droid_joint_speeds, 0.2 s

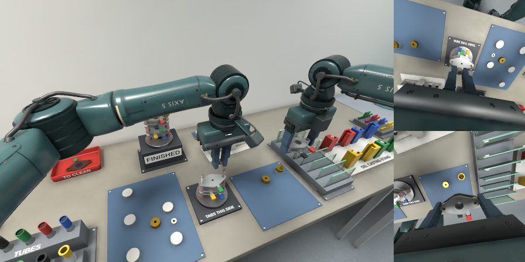R joints 101 50 -101 89 -83 88 -163, 510 -287 158, 0 0 -100, 35 -94 0, 82. L joints 87 3 -82 80 -94 98 97, 447 -61 155, -1 0 -100, -34 94 1, 14. Torso joints 367. Base. Head 0 37. Camera 116 -1 505, 80 0 -60, -1 -100 0

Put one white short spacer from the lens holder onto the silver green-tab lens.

[0.00, 0.00, 0.00, 0.00, 0.00, 0.00, 0.00, 0.33, -0.07, -0.23, -0.08, -0.40, -0.09, -0.12, -0.18, 0.92, 0.000, 0.000, 0.000, 0.00, 0.00, 0.00]
